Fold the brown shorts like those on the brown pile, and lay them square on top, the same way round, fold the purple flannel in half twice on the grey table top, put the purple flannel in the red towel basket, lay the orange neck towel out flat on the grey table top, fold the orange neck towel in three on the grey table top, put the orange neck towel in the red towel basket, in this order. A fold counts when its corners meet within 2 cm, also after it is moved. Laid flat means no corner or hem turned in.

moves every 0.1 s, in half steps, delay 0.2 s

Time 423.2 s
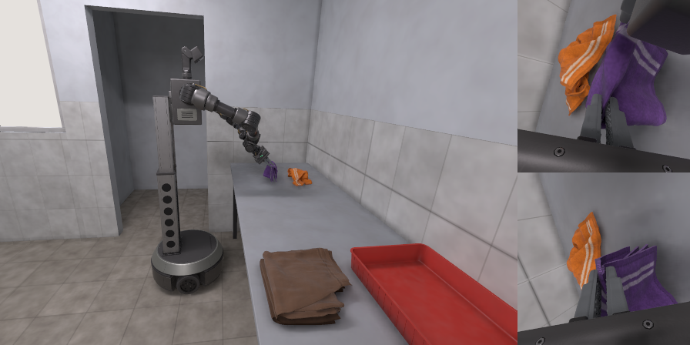C518 R533625682576565507436576489008e492539623 L529625709577562489437575480008e452550772

R513502502503500475500 L513502504503496475500
R513502502503500475500 L513502504503496475500
R513502502503500477500 L513502504501496475500
R511502502502500477500 L511502504502496477500
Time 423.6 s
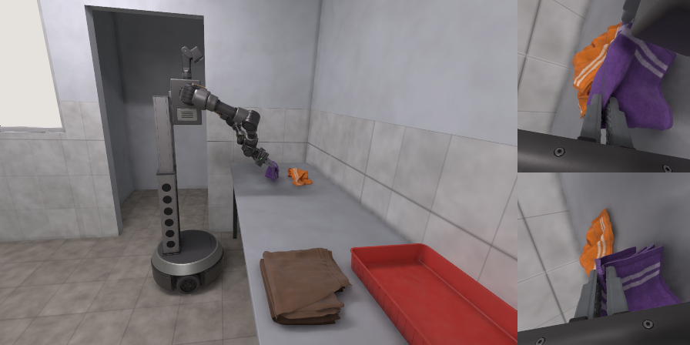C518 R536625683585552508449585490008e492539627 L532625709586549491450584481007e452552768

R508500500502500481500 L507502503502498481500
R506500501501500485500 L504500501503498485500e488524482
R504498501502500489500 L504498501502498489500
hold
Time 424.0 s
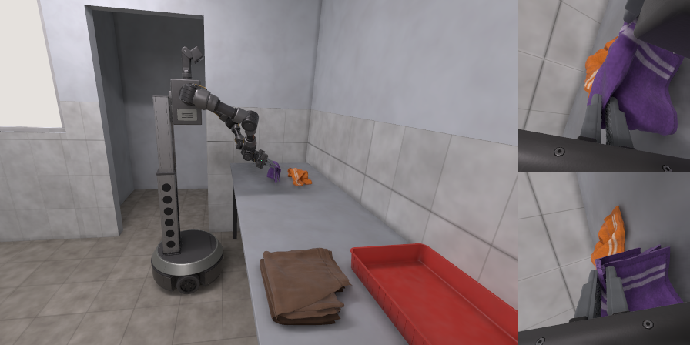C518 R538626683591540510460591492008e491540634 L534626709592537493462590481007e451555762

hold
hold
hold
hold
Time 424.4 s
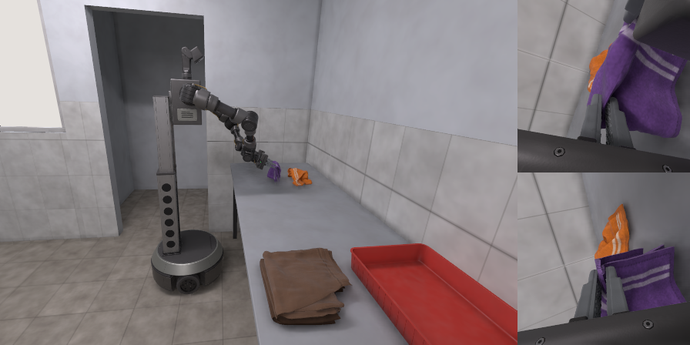C518 R538626683592537510464593492008e490540636 L534626709594535494465592481007e450558761

hold
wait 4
R500504498 L498504500e492510500
R498508498 L496508501e487516498
R494514499 L494514501e485522495
